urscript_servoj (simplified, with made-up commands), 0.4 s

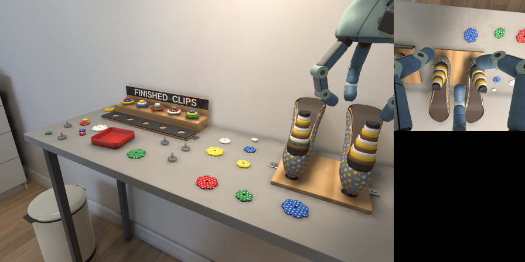R joints 48 41 59 6 75 -112, 415 -458 1035, -2 1 -100, 45 89 0, 60, tips 0 -47 146, 29 17 136, -29 17 136. Torso joints 268. Base. Camera -13 -410 1136, 81 42 -40, 47 -88 2
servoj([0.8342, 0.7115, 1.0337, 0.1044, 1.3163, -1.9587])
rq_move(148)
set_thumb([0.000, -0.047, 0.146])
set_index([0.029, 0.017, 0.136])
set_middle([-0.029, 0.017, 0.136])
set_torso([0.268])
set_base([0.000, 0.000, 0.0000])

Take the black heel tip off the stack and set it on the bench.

servoj([0.8143, 0.8390, 0.8245, 0.1032, 1.3853, -1.8514])
rq_move(194)
set_thumb([0.000, -0.027, 0.133])
set_index([0.021, 0.012, 0.132])
set_middle([-0.021, 0.012, 0.132])
